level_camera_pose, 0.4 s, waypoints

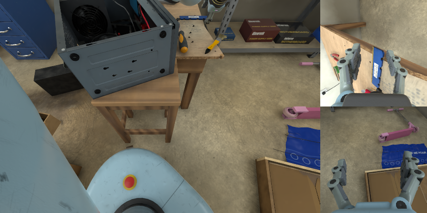R 496 358 54, 43 52 74, 90 -20 -38, 104. L 216 321 693, 1 73 69, 1 69 -73, 55. Camera 789, 0 86 51, 100 0 0
R624590263543552574590480462104 L554580423501573569501569427055

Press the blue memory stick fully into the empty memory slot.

L554582425501573569501569427055
